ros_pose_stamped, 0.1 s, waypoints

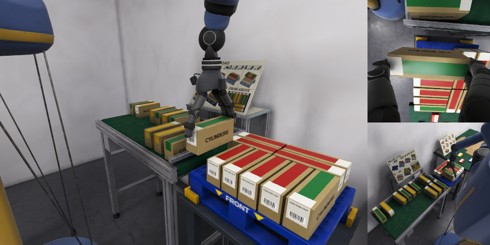R 265 -701 167, 1 0 -100, 90 -44 1, 152, tips 0 -97 173, 15 96 174, -15 96 174. Base. Camera -343 -879 372, 87 40 -30, 41 -91 -2
pose: {position: {x: 0.2649, y: -0.7008, z: 0.1668}, orientation: {x: 0.848, y: 0.530, z: 0.002, w: 0.002}}
gripper: {position: 0.1523}
thumb: {thumb_x: 0.0000, thumb_y: -0.0971, thumb_z: 0.1729}
index: {index_x: 0.0152, index_y: 0.0963, index_z: 0.1738}
middle: {middle_x: -0.0152, middle_y: 0.0964, middle_z: 0.1741}
base: {forward: 0.0000, left: 0.0000, turn_left: 0.000}

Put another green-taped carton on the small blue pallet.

pose: {position: {x: 0.2649, y: -0.7009, z: 0.1500}, orientation: {x: 0.847, y: 0.532, z: 0.001, w: 0.004}}
thumb: {thumb_x: 0.0000, thumb_y: -0.0684, thumb_z: 0.1823}
index: {index_x: 0.0152, index_y: 0.0740, index_z: 0.1816}
middle: {middle_x: -0.0152, middle_y: 0.0697, middle_z: 0.1829}
base: {forward: 0.0000, left: -0.0001, turn_left: 0.000}
